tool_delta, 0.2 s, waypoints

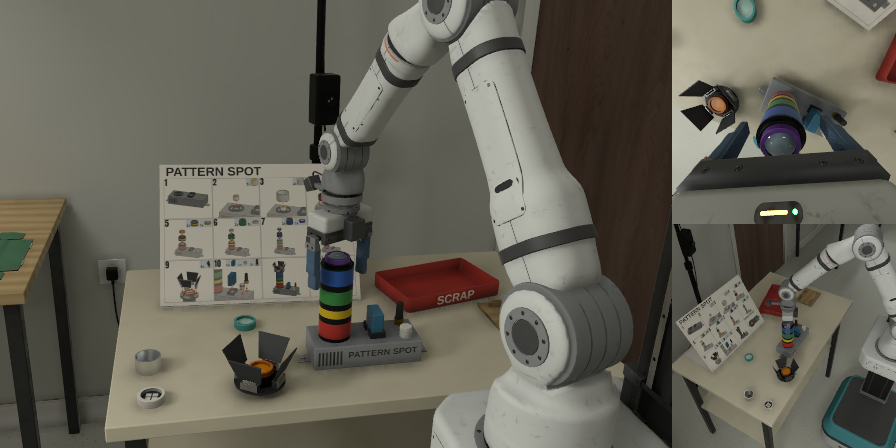R 22 501 1124, -1 100 0, 74 0 67, 102. Base. Camera 666, 1 34 94, 100 -4 0

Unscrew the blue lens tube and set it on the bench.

R500500500500500500460 B500500500
